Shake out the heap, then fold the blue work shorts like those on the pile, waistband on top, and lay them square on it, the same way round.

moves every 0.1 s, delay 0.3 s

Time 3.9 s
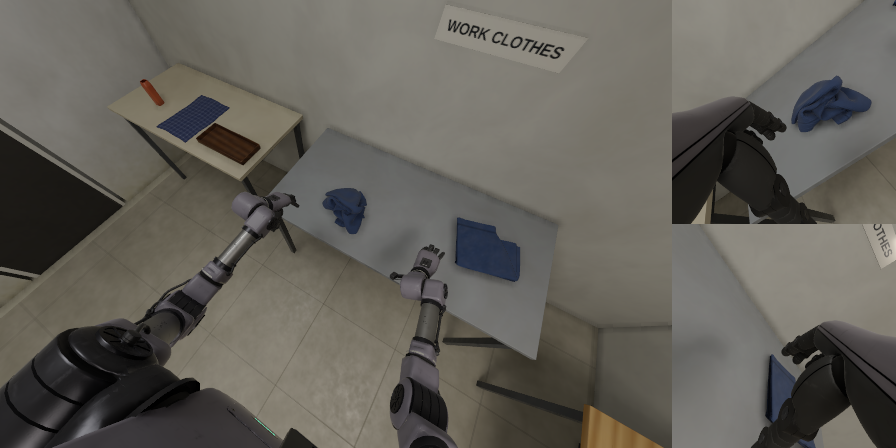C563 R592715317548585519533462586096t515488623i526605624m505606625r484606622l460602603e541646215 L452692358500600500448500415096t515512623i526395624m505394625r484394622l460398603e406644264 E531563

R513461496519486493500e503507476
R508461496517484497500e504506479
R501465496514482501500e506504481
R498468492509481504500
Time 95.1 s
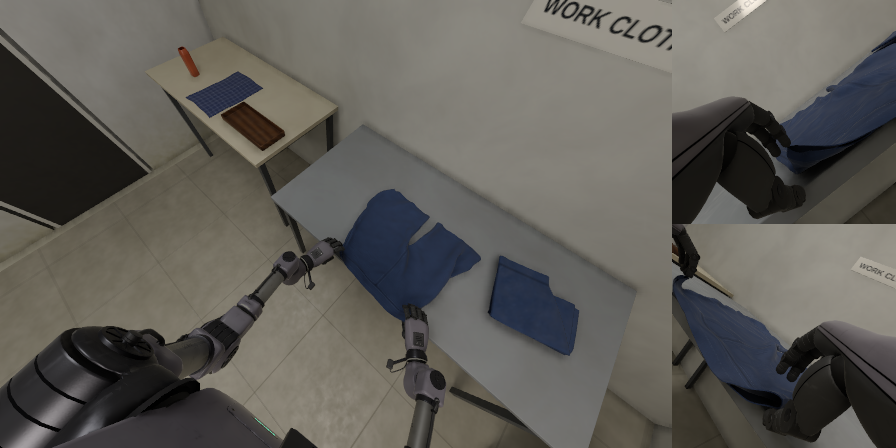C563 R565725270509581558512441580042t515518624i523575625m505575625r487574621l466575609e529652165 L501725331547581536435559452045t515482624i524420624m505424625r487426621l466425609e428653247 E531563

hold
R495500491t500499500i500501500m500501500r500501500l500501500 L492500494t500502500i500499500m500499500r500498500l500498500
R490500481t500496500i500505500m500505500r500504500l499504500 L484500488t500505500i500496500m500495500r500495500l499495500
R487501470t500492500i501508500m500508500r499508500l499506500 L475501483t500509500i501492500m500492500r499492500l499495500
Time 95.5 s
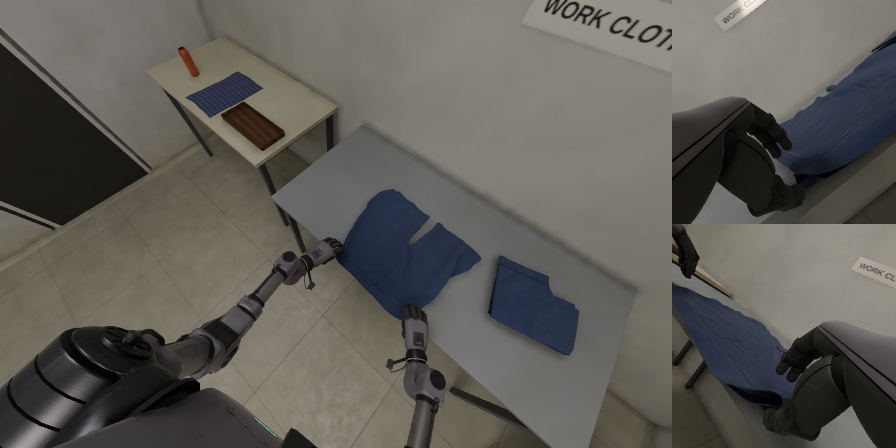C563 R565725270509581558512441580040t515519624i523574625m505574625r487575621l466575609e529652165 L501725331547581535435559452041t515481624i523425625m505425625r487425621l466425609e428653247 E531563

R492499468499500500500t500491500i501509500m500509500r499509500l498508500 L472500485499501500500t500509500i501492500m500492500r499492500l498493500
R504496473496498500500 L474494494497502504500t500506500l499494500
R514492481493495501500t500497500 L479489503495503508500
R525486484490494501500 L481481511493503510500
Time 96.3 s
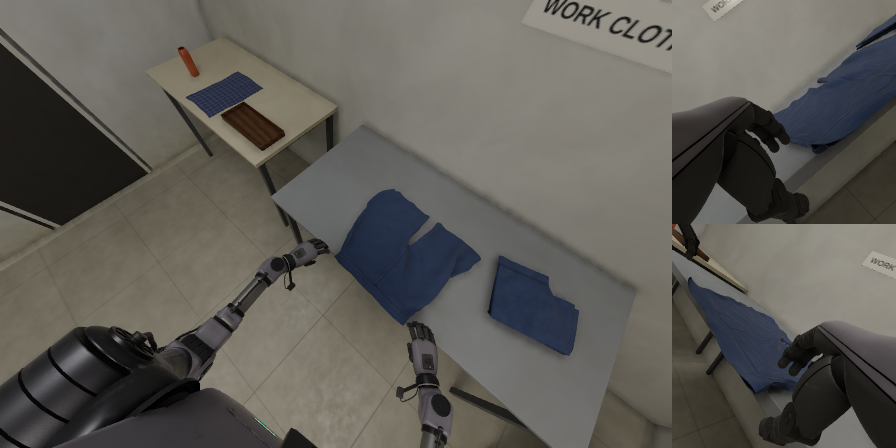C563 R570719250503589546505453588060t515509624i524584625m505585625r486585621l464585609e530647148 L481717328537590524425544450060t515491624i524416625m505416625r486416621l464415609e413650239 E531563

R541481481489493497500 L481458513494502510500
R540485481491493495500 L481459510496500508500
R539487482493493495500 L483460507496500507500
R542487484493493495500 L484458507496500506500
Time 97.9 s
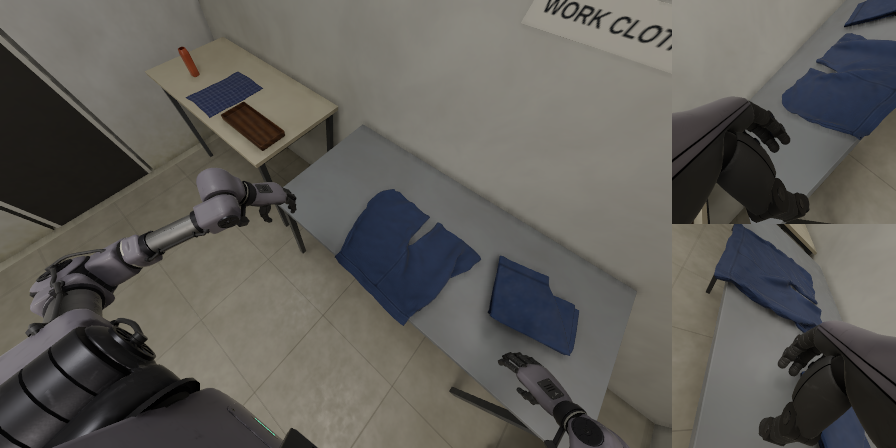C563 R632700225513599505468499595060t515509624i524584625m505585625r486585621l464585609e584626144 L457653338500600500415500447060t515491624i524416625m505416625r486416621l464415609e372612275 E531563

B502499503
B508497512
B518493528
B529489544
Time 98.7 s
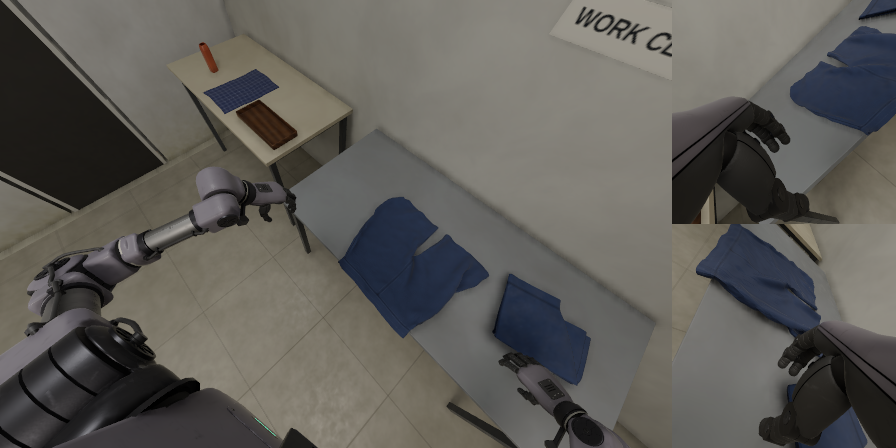C563 R632700225513599505468500595060t515509624i524584625m505585625r486585621l464585609e584626144 L457653338500600500415500447060t515491624i524416625m505416625r486416621l464415609e372612275 E531563

B542485565
B536487555
B527490541
B516494526
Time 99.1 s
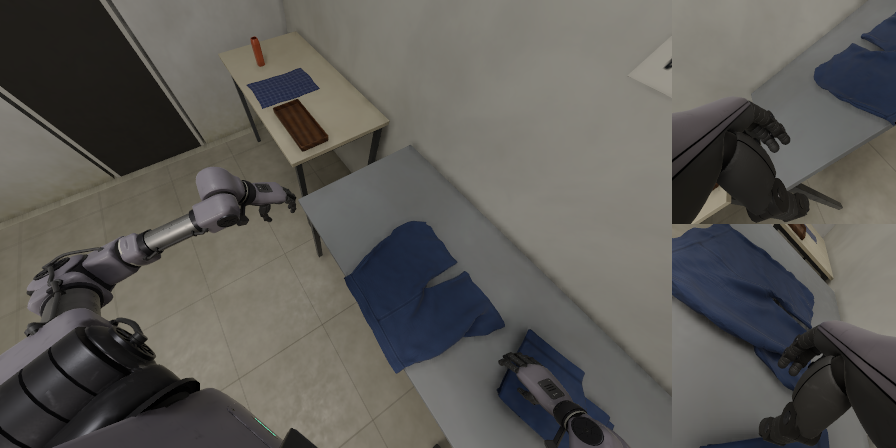C563 R633700225513599505468500595060t515509624i524584625m505585625r486585621l464585609e584626144 L457653338501600500415500447060t515491624i524416625m505416625r486416621l464415609e372612275 E531563

B506498510
hold
hold
hold
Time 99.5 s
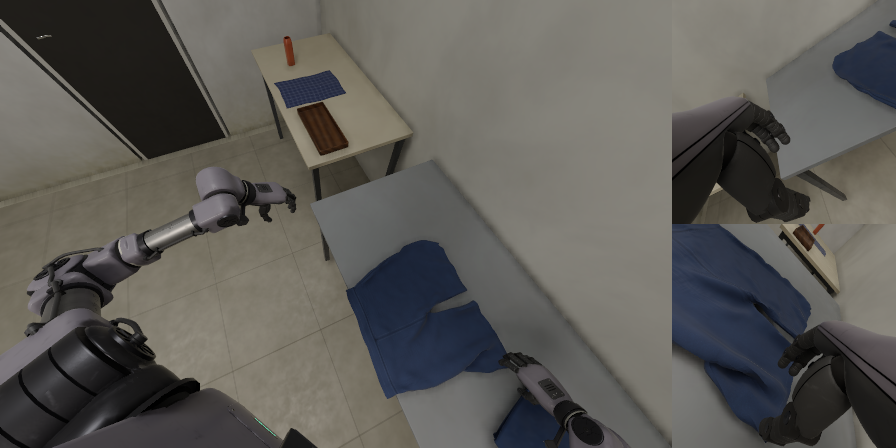C563 R633700225513599505468500595060t515509624i524584625m505585625r486585621l464585609e584626144 L457653338500600500415500447060t515491624i524416625m505416625r486416621l464415609e372612275 E531563

hold
hold
E491501
E467503
E434507
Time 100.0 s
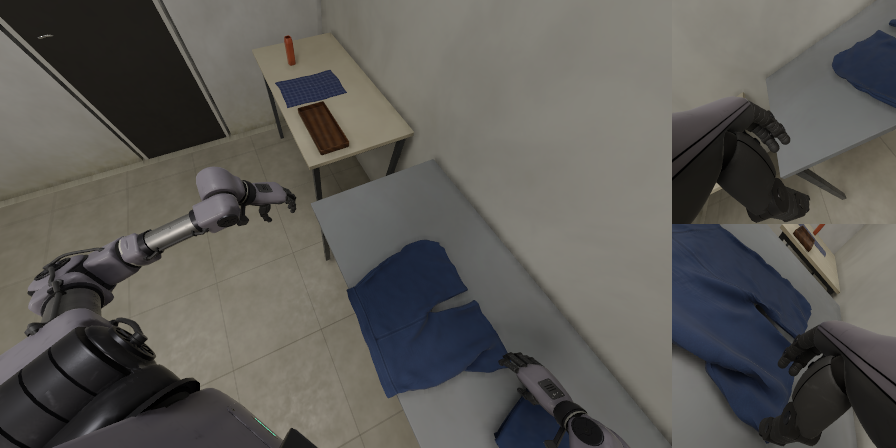C563 R632700225513599505468500595060t515509624i524584625m505585625r486585621l464585609e584626144 L457653338500600500415500447060t515491624i524416625m505416625r486416621l464415609e373612275 E531563

E401510
E376513
E364514
E366513
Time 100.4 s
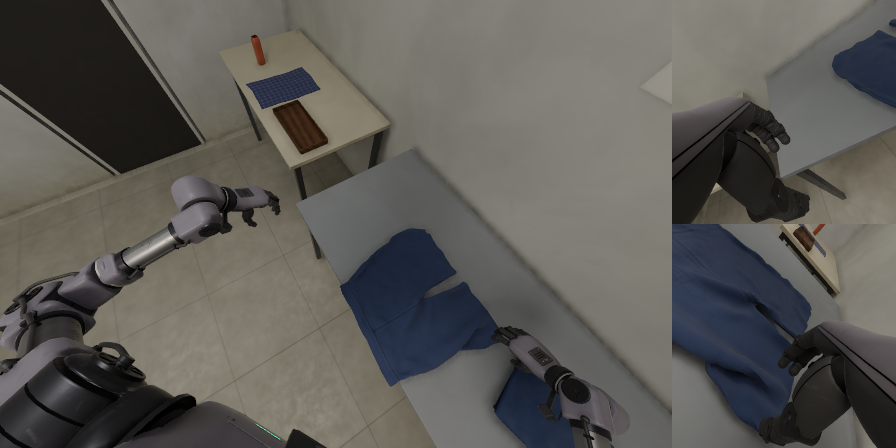C564 R631700255512599508448500585060t515509624i524584625m505585625r486585621l464585609e603626166 L435652326500600500429500430060t515491624i524416625m505416625r486416621l464415609e367611246 E518564

E382511
E411509
E448505
hold
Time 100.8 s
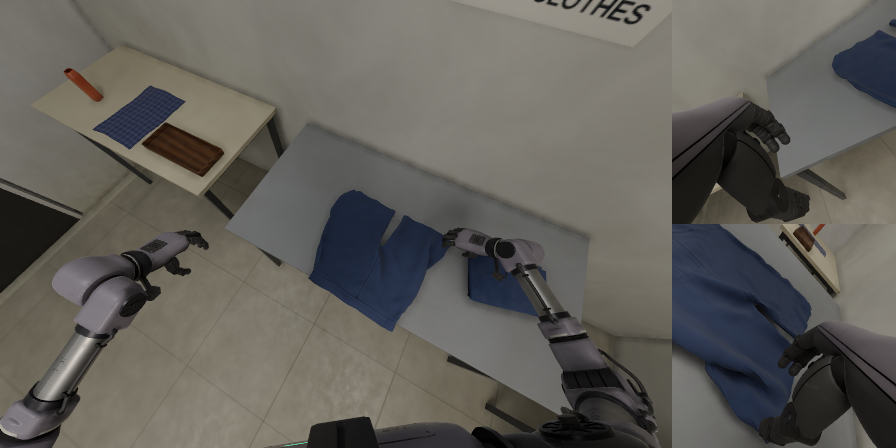C567 R600699324506599513410500543060t515509624i524584625m505585625r486585621l464585609e624625234 L396652277500600500479500402060t515491624i524416625m505416625r486416621l464415609e383611173 E485568

hold
hold
hold
hold
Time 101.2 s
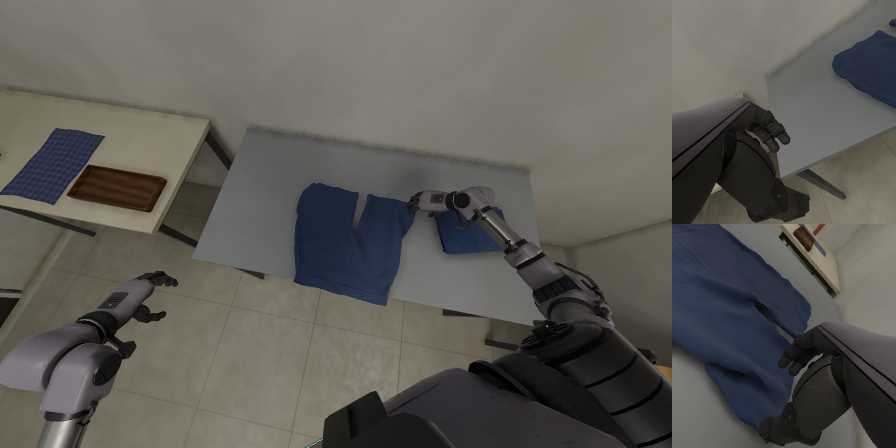C568 R583699341503599514404500527060t515509624i524584625m505585625r486585621l464585609e623625256 L391651258500600500496500400060t515491624i524416625m505416625r486416621l464415609e396610153 E475569

hold
R499506498499501501500t500503500i500497500m500498500r500498500l501498500
R499513496t500506500i499494500m500495500r500495500l501495500
R498519495498502502500l501495500
R498524495498503502500t500505500i500495500m500495500r500495500l501495500
R499526495498503502500t500501500i500499500m500499500r500496500
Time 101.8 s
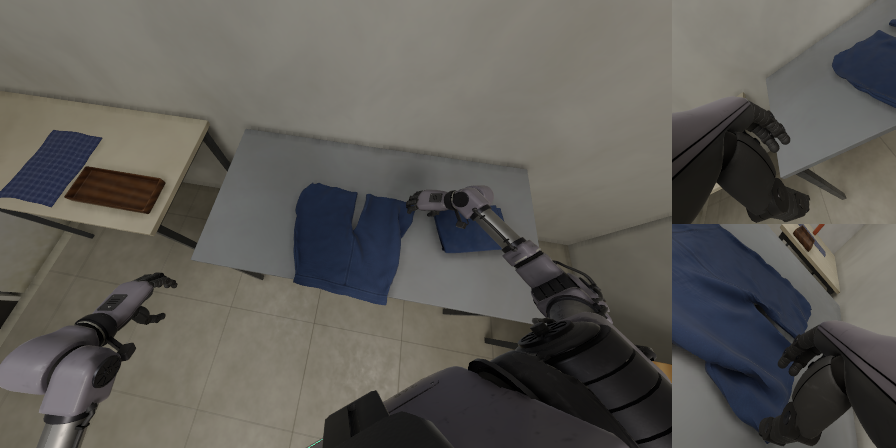C568 R582701341503599513404499527058t515510624i524583625m505584625r486584621l464583609e621626256 L391651258500600500497500400060t515491624i524416625m505416625r486416621l464415609e396610153 E475569

R499526495498503502500t501508499i500496500m500498500
R500526497497503502500t500500501i500499500r500499500
R500526498498503502500t500502500i500498500r500499500
R500526499499503502500t499498500m500498500
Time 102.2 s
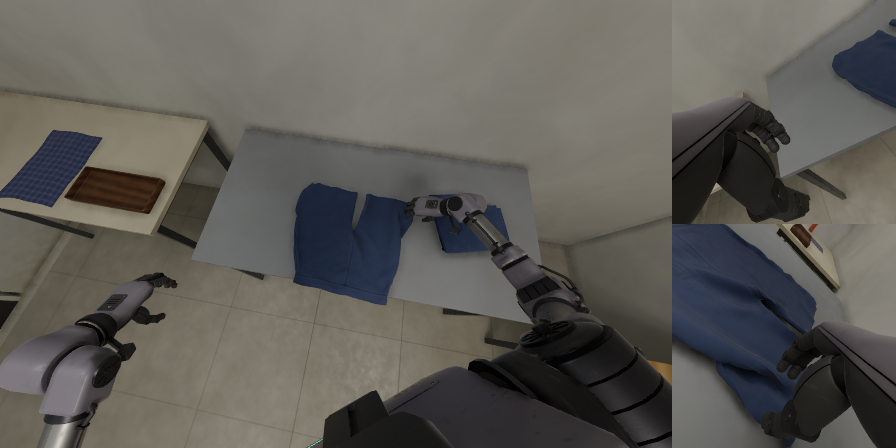C568 R581711338500600510405497531048t515516624i523578625m505579625r486578621l466578609e615632255 L391651258500600500497500400060t515491624i524416625m505416625r486416621l464415609e396610153 E475569

R500525499
R500521500
R500515500
R500508500
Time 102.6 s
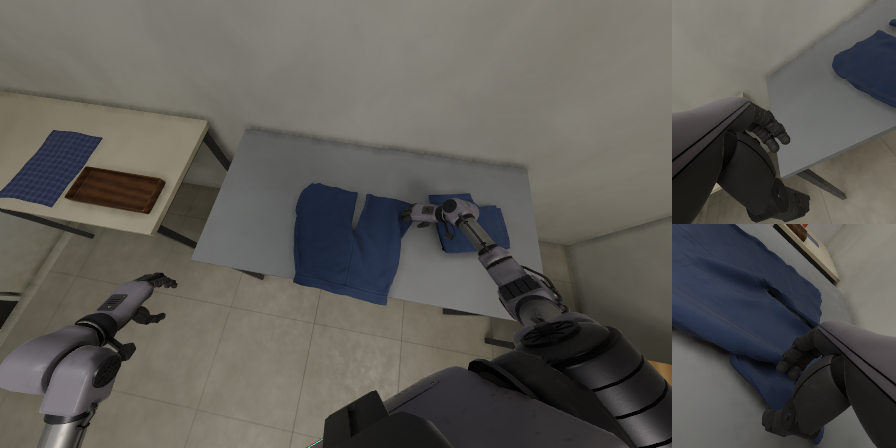C568 R581723337497600507407495535044t515518624i523576625m505577625r487577621l466577609e607636258 L391651258500600500497500400060t515491624i524416625m505416625r486416621l464415609e396611153 E475569

hold
Ri500501500
hold
hold
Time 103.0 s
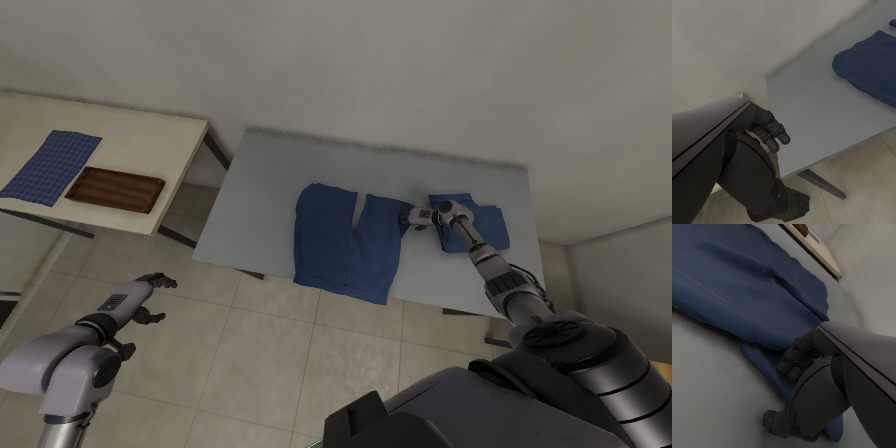C568 R581728337497600507407495535044t515517624i523576625m505576625r487577621l466577609e604637260 L391651258500600500497500400060t515491624i524416625m505416625r486416621l464415609e396610153 E475569

hold
R500501500t500503500i500497500m500497500r500497500l501497500
Rt500505500i500496500m500495500r500495500l501495500
R500501500i500496500l501495500
Rt500504500i500496500m500495500r500495500l501495500
Rt500504500i500496500m500495500r500495500l501495500
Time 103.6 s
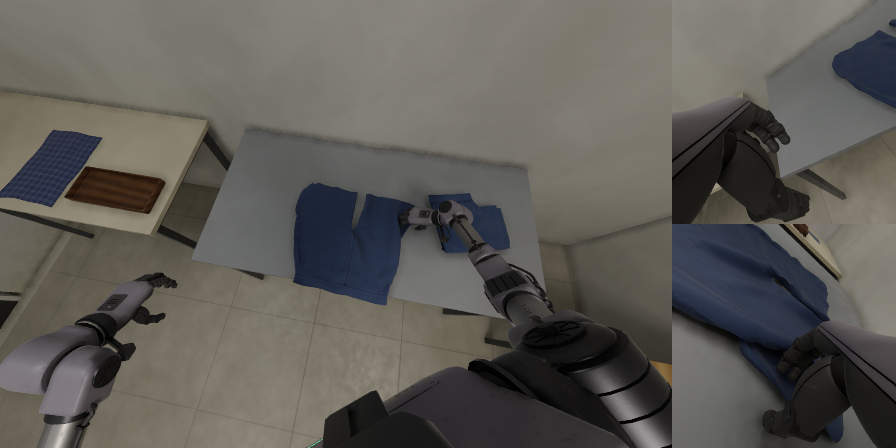C568 R581728337497600507407495535040t515519624i523574625m505574625r487574621l466575609e604637260 L391651258500600500497500400060t515491624i524416625m505416625r486416621l464415609e396610153 E475569

Ri500496500m500495500l501495500
Rt501504500i500496500m500495500r500495500l501495500
Rt501504500i500496500m500495500r500495500l501495500
Rt501505500i500496500m500495500l501495500
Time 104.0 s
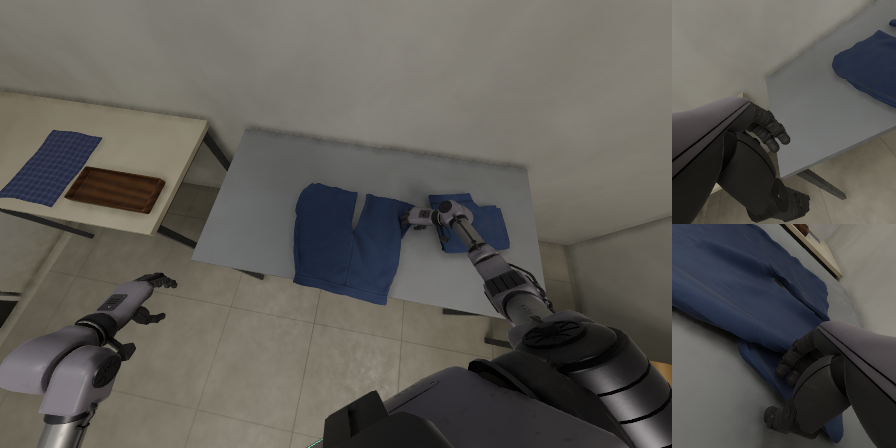C568 R581728337497600507407495535032t514522624i523570625m505568625r487568621l467569609e604637260 L391651258500600500497500400060t515491624i524416625m505416625r486416621l464415609e396610153 E475569

Rt500505500i500496500m500495500r500495500l501495500
Rt500505500i500496500m500495500r500495500l501495500
Rt500505500i500496500m500495500r500495500l501495500
Rt500505500i500496500m500495500r500495500l501495500
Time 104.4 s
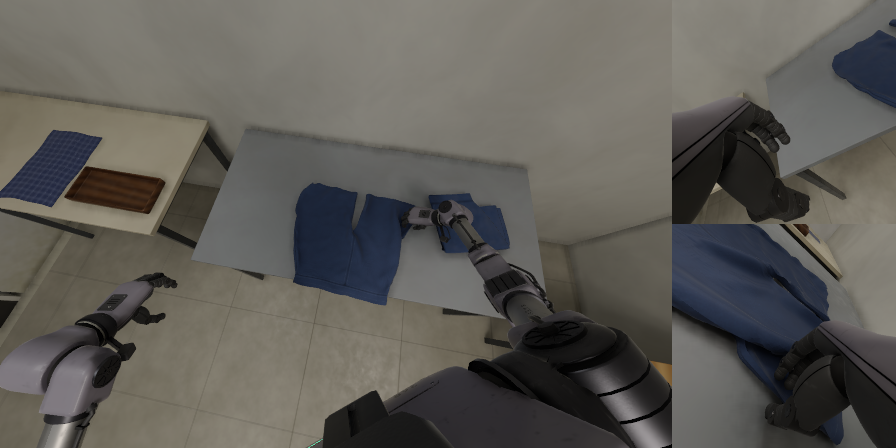C568 R581728337497600507407495535023t515526624i522565625m505562625r488563621l469563609e604637260 L391651258500600500497500400060t515491624i524416625m505416625r486416621l464415609e396610153 E475569

Rt500505500i500495500m500495500r500495500l501495500
Rt500506500i500495500m500495500r500495500l501495500
Rt500506500i500495500m500495500r500495500l501495500
Rt500506500i500495500m500494500r500495500l501494500
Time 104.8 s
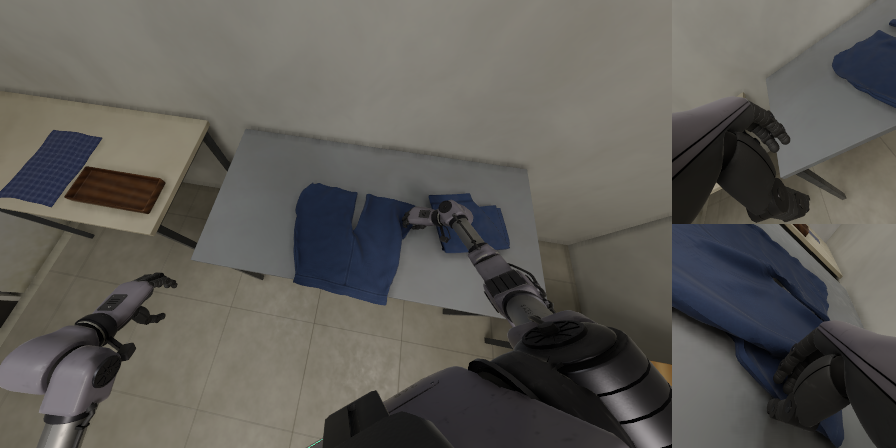C568 R581728337497600507407495535013t515531625i522561625m505556625r488557622l470557609e604637260 L391651258500600500497500400060t515491624i524416625m505416625r486416621l464415609e396610153 E475569

Rt500506500i500495500m500494500r500495500l501495500
Rt500506500i499494500m500494500r500495500
Rt501508499i499494499m500496499r500496500
R501501499499500500500i499493499
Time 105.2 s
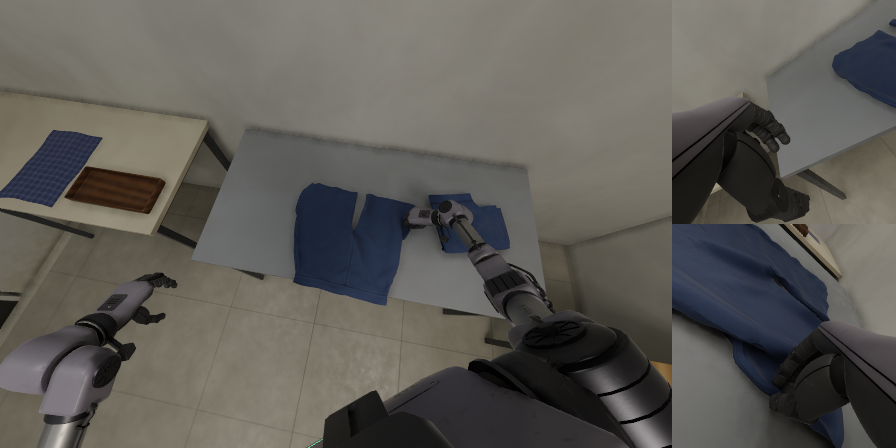C568 R581728337497600507407495535002t514536625i521556626m505551626r489551622l471550610e604637260 L391651258500600500497500400060t515491624i524416625m505416625r486416621l464415609e396610153 E475569

R501502499i500497499m500496498
Rt501511496i500496498m500495497
Rt502516495i499494497m500494497
hold
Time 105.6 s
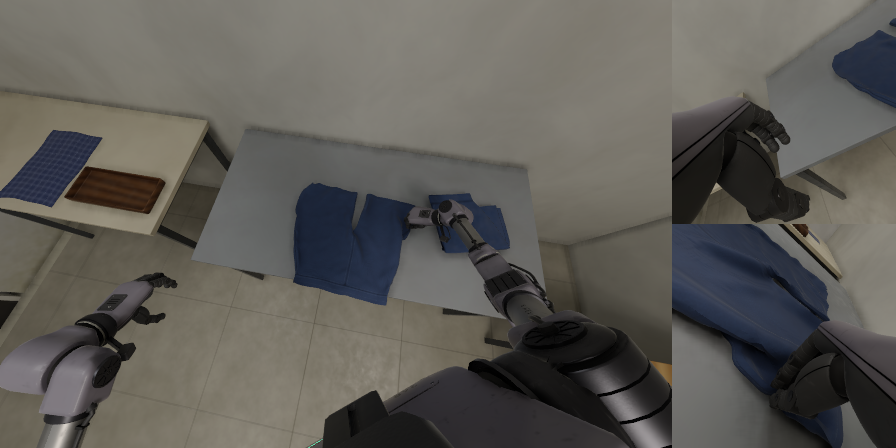C568 R581728337497600507407495535000t514537626i521552626m505550627r489547622l472549610e604637261 L391651258500600500497500400060t515491624i524416625m505416625r486416621l464415609e396610153 E475569

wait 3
R502499499t502517494i499492497m500493497
R505497499t503524491i499488496m500491496
R509496499t503525490i499487495m500491495
R511495500
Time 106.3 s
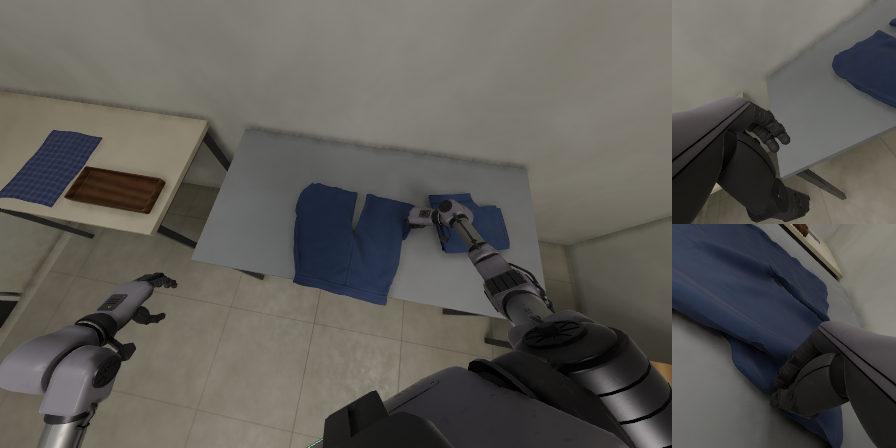C568 R581728337497600507407495535000t514538625i521552625m505550627r489547622l472549610e604637260 L391651258500600500497500400060t515491624i524416625m505416625r486416621l464415609e396610153 E475569

R513496500t503525490m500491495
R512499500
R513500499
R513499500
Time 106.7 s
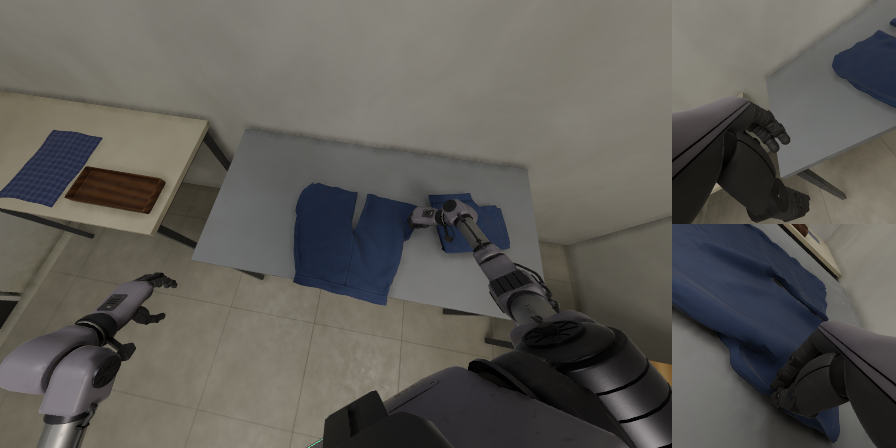C568 R585726337497600506407495535000t514539625i521551626m505550627r489547622l472549610e607635260 L391651258500600500497500400060t515491624i524416625m505416625r486416621l464415609e396610153 E475569

R511499500
R508500499
R505500499
hold
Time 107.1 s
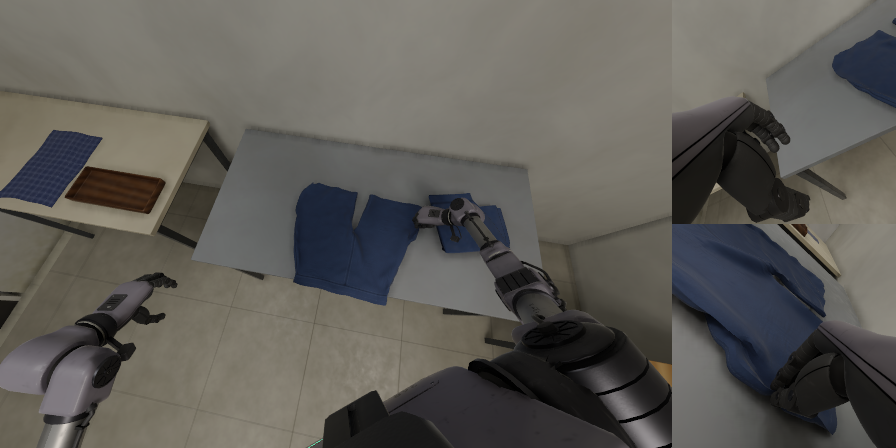C568 R591726337497600506407495535000t514539625i521551626m505550627r489547622l472549610e609634262 L391651258500600500497500400060t515491624i524416625m505416625r486416621l464415609e396610153 E475569

hold
hold
hold
hold
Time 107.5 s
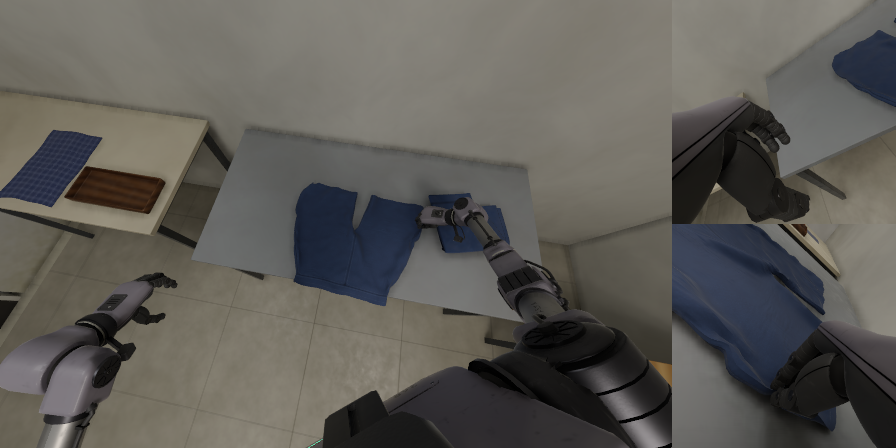C568 R592726337497600506407495535000t514539625i521551626m505550627r489547622l472549610e610633262 L391651258500600500497500400060t515491624i524416625m505416625r486416621l464415609e396610153 E475569

R500502500t503524490i499488495
R501504500t502514494i500496497m500499497r499506501l499505500
Rt501497498i501510500m500510498r499513501l497514501
Rt501486499i502517501m500517499r498523502l496519500
R501498500t501483500i502517500m500516500r499516499l497514500
R501497500t500486501m500512500r499510499l499506499
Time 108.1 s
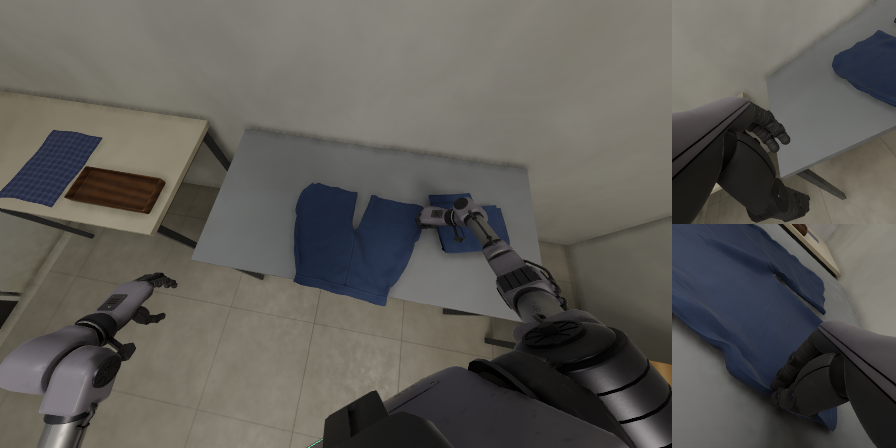C568 R593727337497600506407495535000t514539625i521552625m505551626r489550622l471551609e609633263 L391651258500600500497500400060t515491624i524416625m505416625r486416621l464415609e396610153 E475569

Rt500495500i500504499m500505500l499505500
R500499500t500499500
Ri500499500
hold
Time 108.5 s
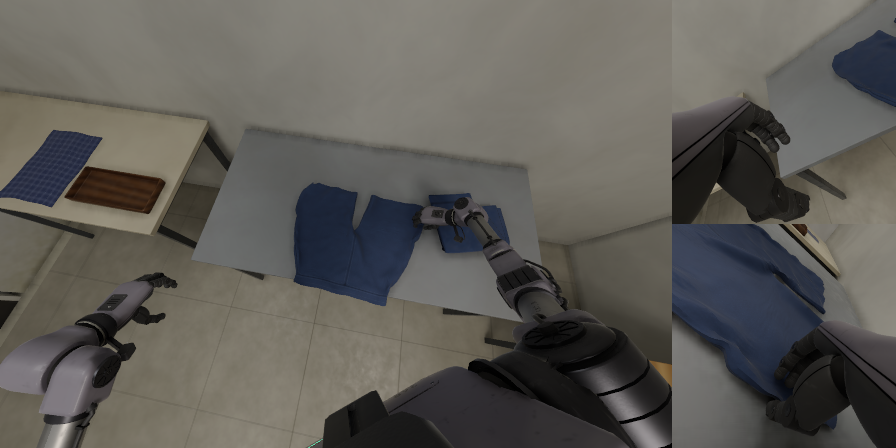C568 R593726337497600506407495535030t515524624i523570625m505569625r487568622l468567609e610633262 L391651258500600500497500400060t515491624i524416625m505416625r486416621l464415609e396610153 E475569

R500499500t500498500i500502500m500502500r500503500l500502500
R500494499t500495500i501506500m500505500r499506500l499505500
R500488499t500491500i501509500m500508500r499509500l498508500
R501482499m500507500
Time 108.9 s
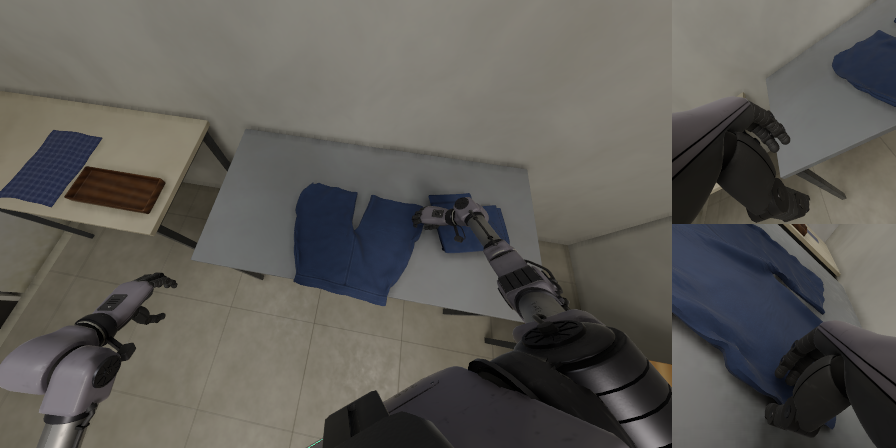C568 R593726337497600506407495535031t515524624i523570625m505570625r487570622l467571610e610633262 L391651258500600500497500400060t515491624i524416625m505416625r486416621l464415609e396610153 E475569

R500478499
R499473499i500501500
R498471499501500500500
R494467501
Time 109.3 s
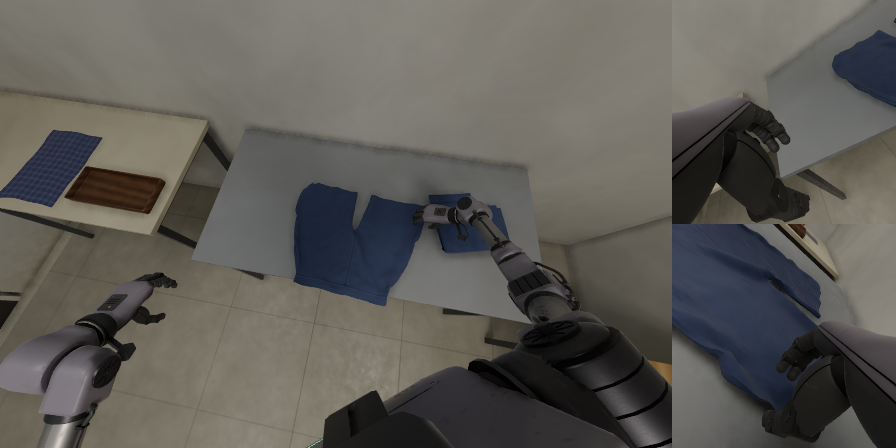C568 R593718336497600506407495535047t515516624i523578625m505578625r486578622l465578610e616630258 L391651258500600500497500400060t515491624i524416625m505416625r486416621l464415609e396610153 E475569

R489462502502501500500
R481460504502501500500
R475459504502501500500
R469459506
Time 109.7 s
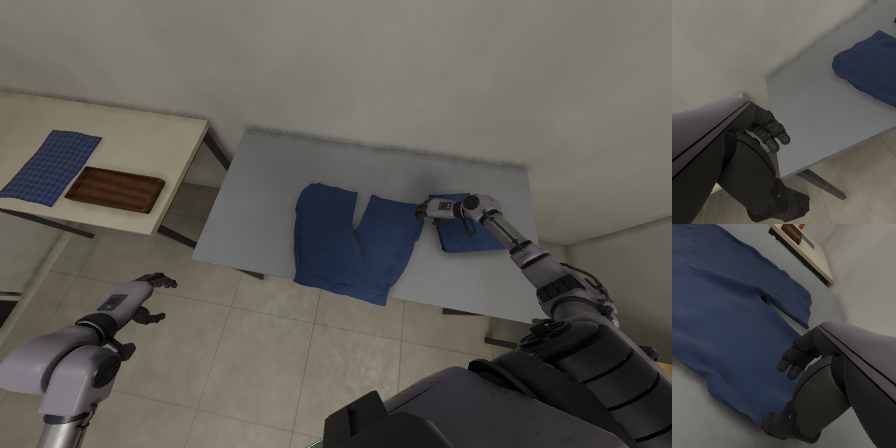C568 R590704337498600508407495536048t515515624i523578625m505579625r486579622l465579610e627621255 L391651258501600500497500400060t515491624i524416625m505416625r486416621l464415609e396610153 E475569

R465461507502500499500
R462464509502501499500
R460467508502501500500
R461472508502501500500
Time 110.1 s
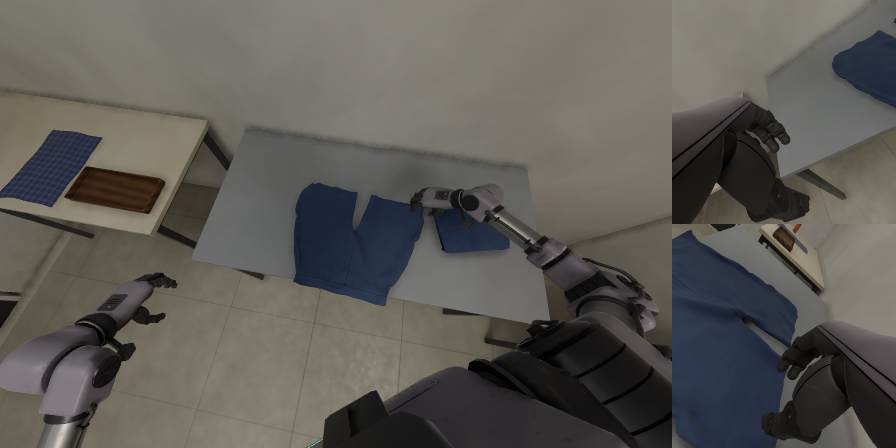C568 R578686339499599511407495536048t515515624i523578625m505579625r486579622l465579610e631615256 L391651258501600500497500400060t515491624i524416625m505416625r486416621l464415609e396610153 E475569

R461477509502501499500
R462482509
R463485509501500500500
R464487509502500500500
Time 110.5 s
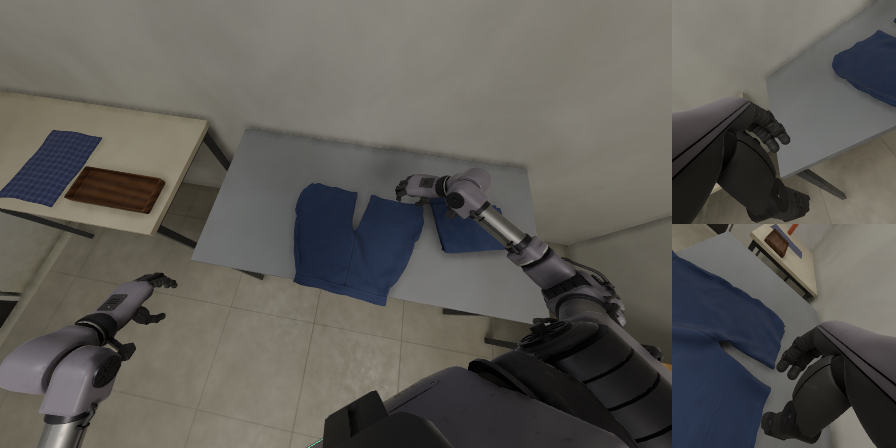C568 R561673343501599514408495538048t515515624i523578625m505579625r486579622l465579610e621625258 L391651258500600500497500400060t515491624i524416625m505416625r486416621l464415609e396611153 E475569

R462488509
R462489510501501499500
R462490511501501499500
R459490512
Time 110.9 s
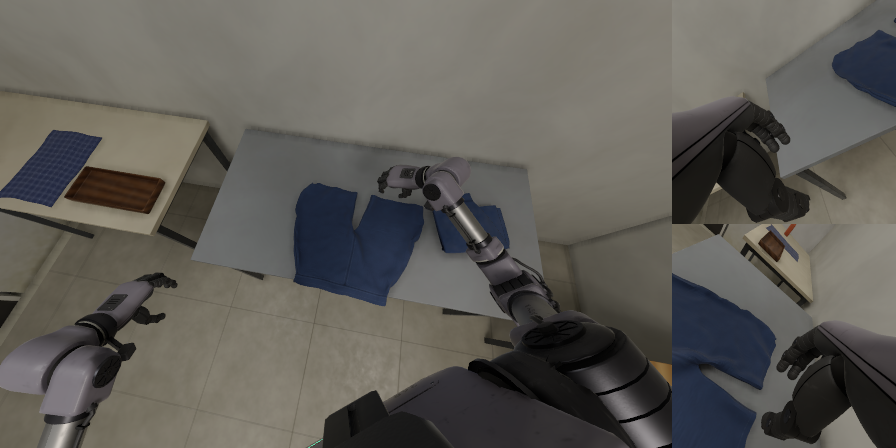C568 R544667347501599516408494538048t515515624i523578625m505579625r486579622l465579610e600639261 L391651258500600500497500400060t515491624i524416625m505416625r486416621l464415609e396611153 E475569

R459490512501500499500
R458490512502500499500
R457491513
R457492513501501499500
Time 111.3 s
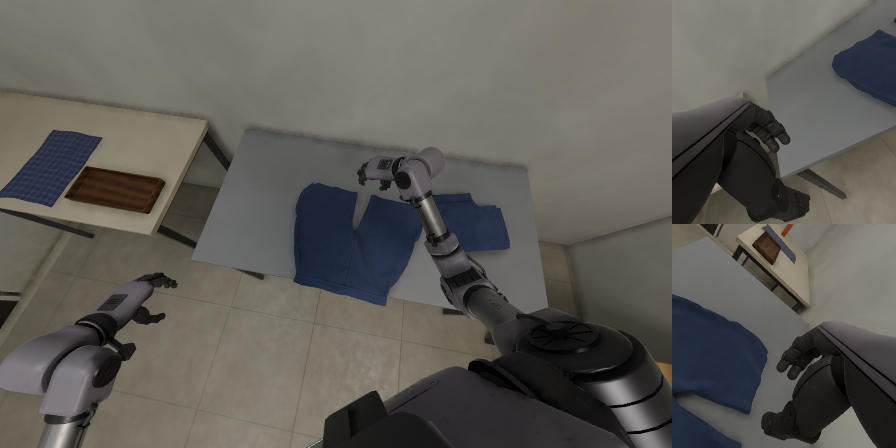C568 R527663352502599517408495539048t515515624i523578625m505579625r486579622l465579610e574645266 L391651258500600500497500400060t515491624i524416625m505416625r486416621l464415609e396611153 E475569

R456492514
R454493514502501500500
R453494516
R453494516502500499500
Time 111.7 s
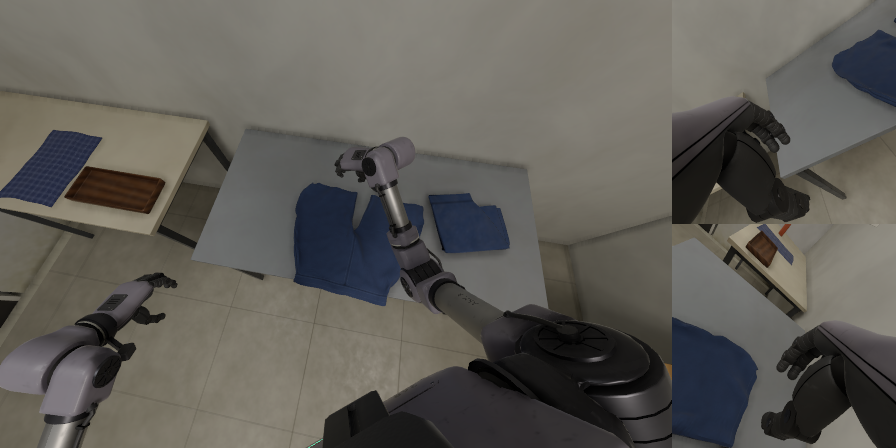C568 R508659358503598518408495540048t515515624i523578625m505579625r486579622l465579610e550643271 L391651258500600500497500400060t515491624i524416625m505416625r486416621l464415609e396611153 E475569

R453494516
R453496515
R455497515501501500500
R459498515502501500500
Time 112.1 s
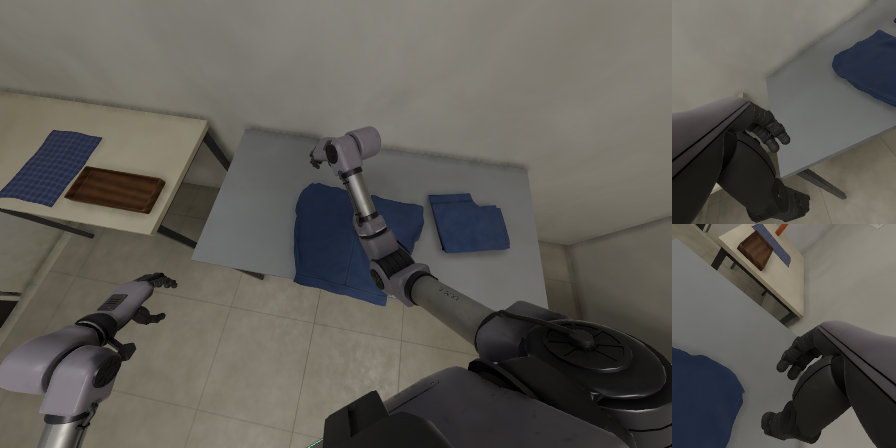C568 R488657365504598520408495540048t515515624i523578625m505579625r486579622l465579610e531634275 L391651258500600500497500400060t515491624i524416625m505416625r486416621l464415609e396611153 E475569

R464499513
R469500511
R474500509
R479500508501501500500
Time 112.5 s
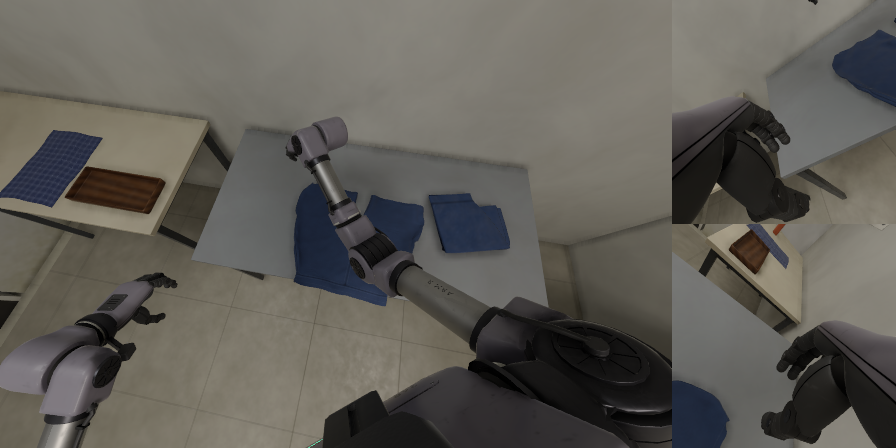C568 R470656371505598521409496540048t515515624i523578625m505579625r486579622l465579610e520623281 L391651258500600500497500400060t515491624i524416625m505416625r486416621l464415609e396611153 E475569

R485500506
R492500503
hold
R500501500
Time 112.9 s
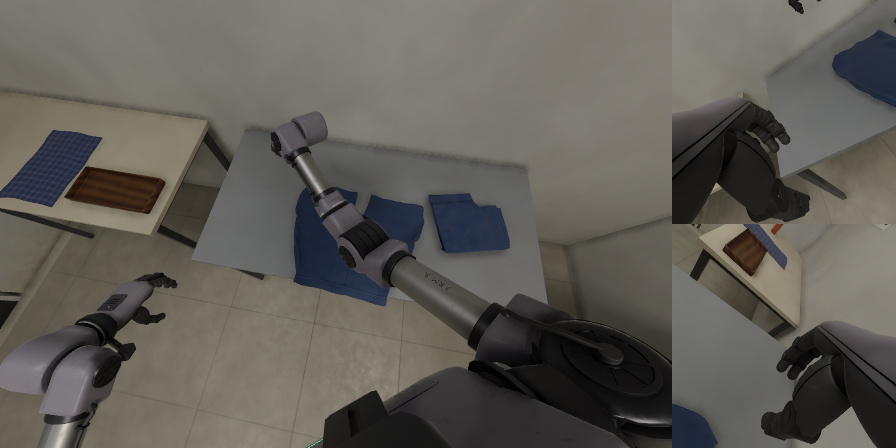C568 R460655375505597522409496541048t515515624i523578625m505579625r486579622l465579610e515615285 L391651258500600500497500400060t515491624i524416625m505416625r486416621l464415609e396611153 E475569

hold
hold
L500500501501500500500
L498500503502500501500
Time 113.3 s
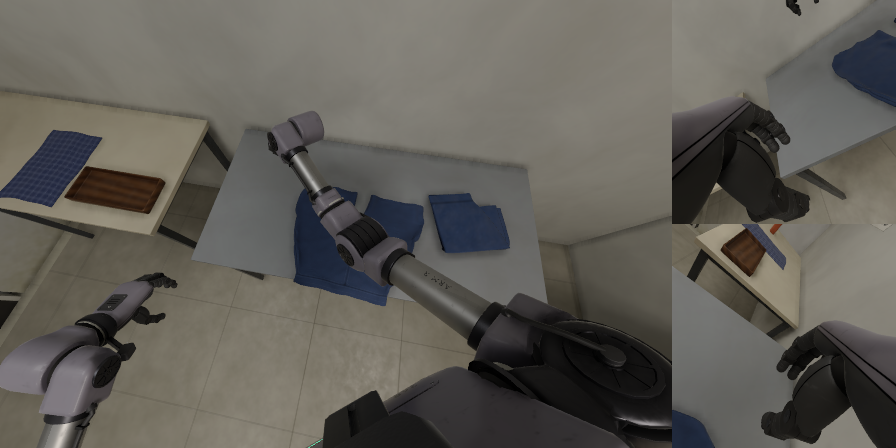C568 R459655375505597522409495541048t515515624i523578625m505579625r486579622l465579610e514615285 L391651258500600500497500400060t515491624i524416625m505416625r486416621l464415609e396610153 E475569

L496500506505500503500
L495499509508500504500
L494498511510499506500
L492497513512499508500
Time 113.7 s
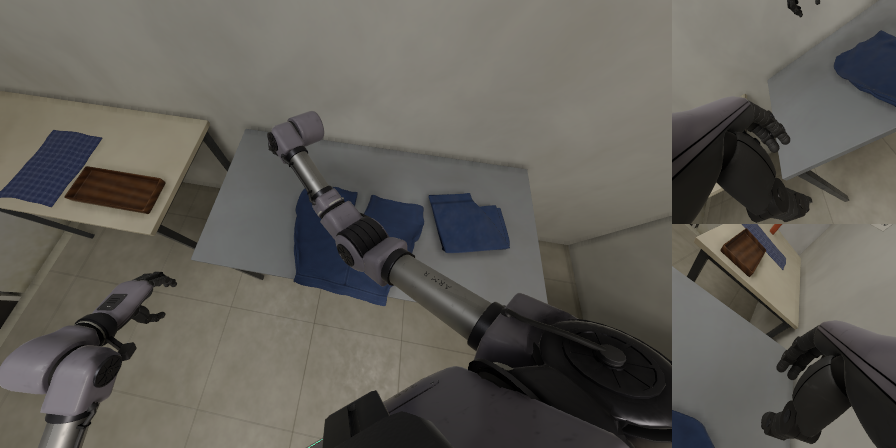C568 R459655375505597522409495541048t515515624i523578625m505579625r486579622l465579610e514615285 L390651260498600504497504400060t515491624i524416625m505416625r486416621l464415609e397612153 E475569

L491496515514500509500
L490494515517501511500
L491491514518501514500
L493489513519501516500
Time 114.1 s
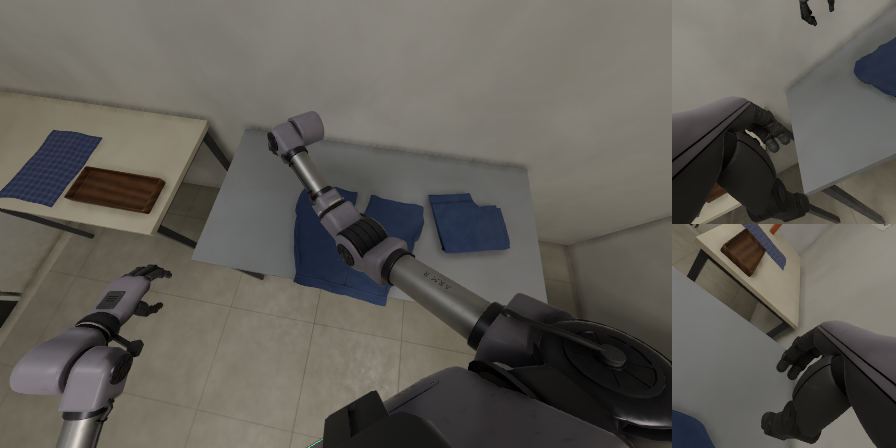C568 R459655375505597522409495541048t515515624i523578625m505579625r486579622l465579610e514615285 L386650266488597521496521402060t515491624i524416625m505416625r486416621l464415609e402617152 E475569

L496487511520502518500
L499484508521502521500
R500500500 L504482506521502522500
L511480505521504522500
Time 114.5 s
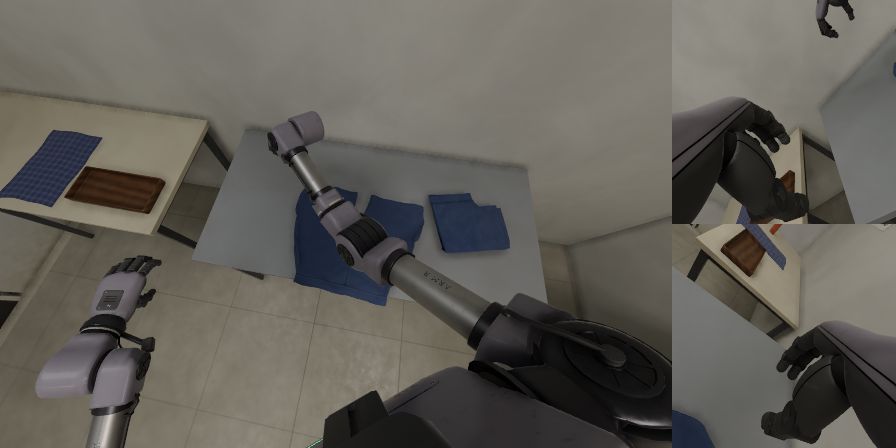C568 R459655375505597522409495541048t515515624i523578625m505579625r486579622l465579610e514615285 L382644273468582547486545412060t515491624i524416625m505416625r486416621l464415609e410624150 E475569

L519480502519506523500
L529482499518508525500
L538484499517510524500
L544472508519513518500
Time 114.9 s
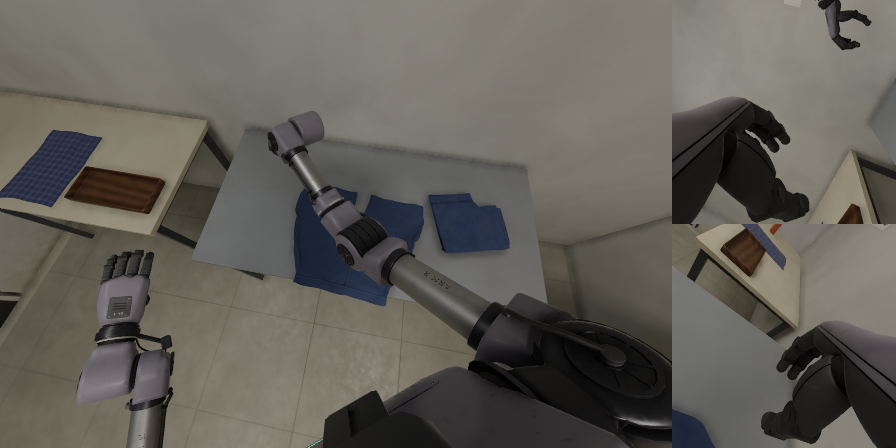C568 R459655375505597522409495541048t515515624i523578625m505579625r486579622l465579610e515615285 L386634275449549570463561430060t515491624i524416625m505416625r486416621l464415609e423633148 E475569

L549462517519519511500
L553463521515524507500
L558473519509526507500
L562485518503528507500
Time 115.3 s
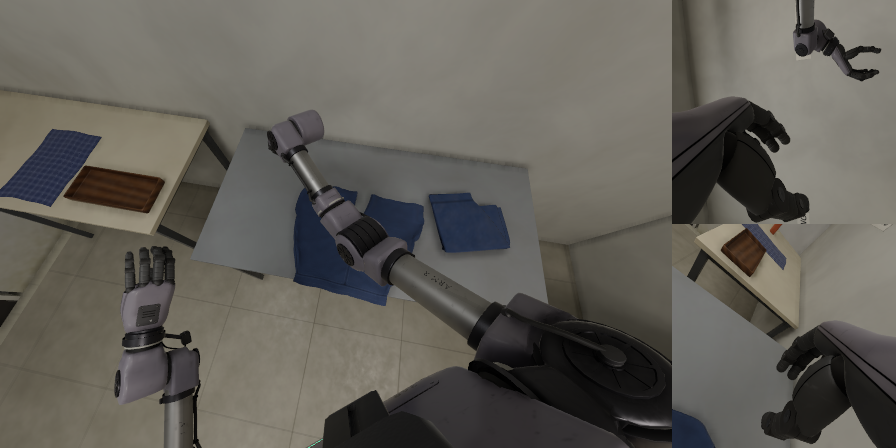C568 R459655375505597522409495541048t515515624i523578625m505579625r486579622l465579610e514615285 L405621279455514588435563457060t515491624i524416625m505416625r486416621l464415609e435641152 E475569

L562499517497528508500
L558511515490527508500
L552521513484525508500
L545528512479522509500
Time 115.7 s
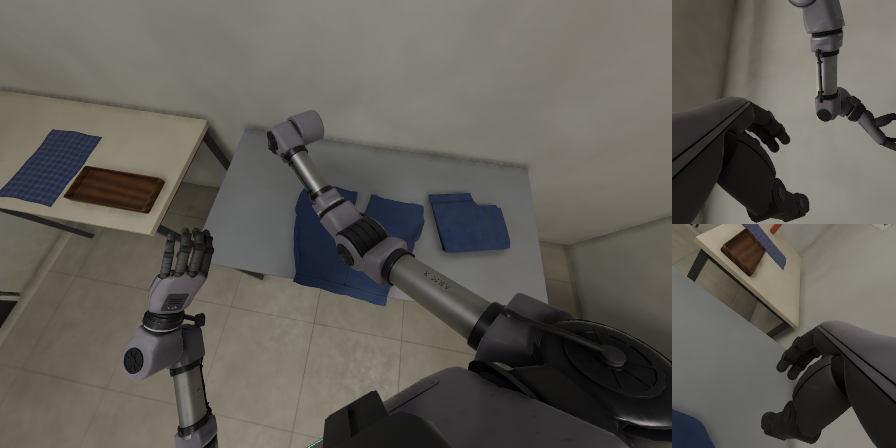C568 R459655375505597522409495541048t515515624i523578625m505579625r486579622l465579610e514615285 L432613287490505599418556489060t515491624i524416625m505416625r486416621l464415609e440647167 E475569

L538533512475518509500
L529536510472514509500
L521536507471510508500
L514534505470506508500
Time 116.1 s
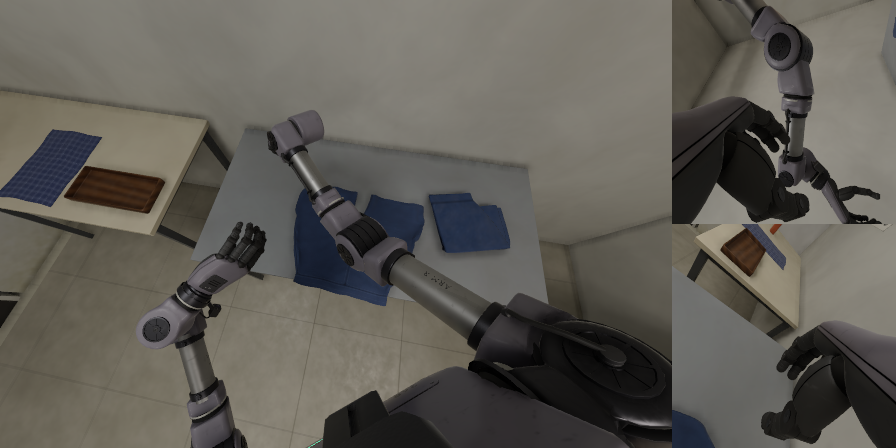C568 R459655375505597522409495541048t515515624i523578625m505579625r486579622l465579610e514615285 L453626292518533593410544502060t515491624i524416625m505416625r486416621l464415609e443650182 E475569

L508531503470502508500
L503526502471499508500
L500522500473497507500
L498518499475496506500
